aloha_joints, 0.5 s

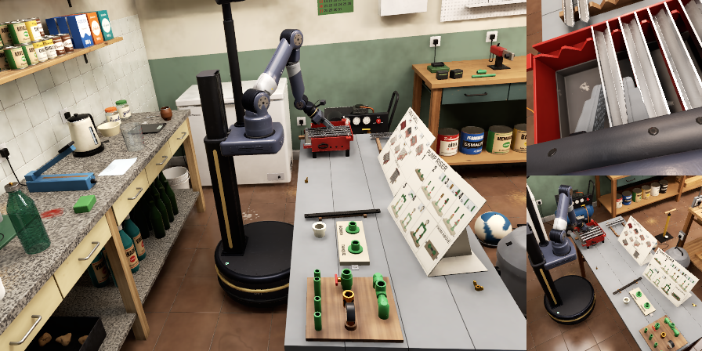R joints -46 51 118 -126 38 -14, 429 221 121, 71 2 -70, 3 -100 1, 24. Torso joints 586. Base. Camera 406 -1937 914, -16 88 -44, 99 13 -10
[-0.802, 0.890, 2.051, -2.192, 0.665, -0.238, 0.22, 0.586, 0.000, 0.000, 0.000]

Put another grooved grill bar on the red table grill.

[-0.798, 0.887, 2.050, -2.193, 0.654, -0.239, 0.35, 0.586, 0.000, 0.000, 0.000]
